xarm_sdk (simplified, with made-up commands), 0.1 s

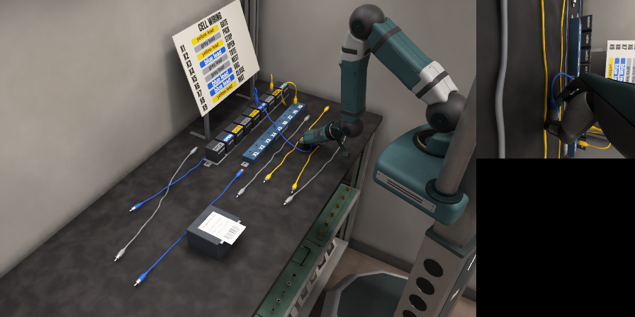R 500 23 3, 46 -45 -77, 69 72 0, 2, tips 19 36 106, 18 60 108, 6 46 62. Base. Camera -352 1096 1027, 59 -50 -63, -64 -77 0
arm.set_servo_cartesian([499.8, 23.5, 3.0, -179.9, 40.1, 136.1])
arm.set_gripper_position(20)
arm.move_thumb(19.1, 35.5, 106.4)
arm.move_index(18.1, 59.8, 107.8)
arm.move_middle(6.4, 45.7, 61.9)
base.move(0.0, 0.0, 0.0)

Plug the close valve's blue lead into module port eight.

arm.set_servo_cartesian([500.0, 23.7, 3.0, -179.9, 40.2, 136.2])
arm.set_gripper_position(0)
arm.move_thumb(19.1, 42.0, 102.9)
arm.move_index(19.2, 53.3, 104.2)
arm.move_middle(6.4, 44.7, 62.9)
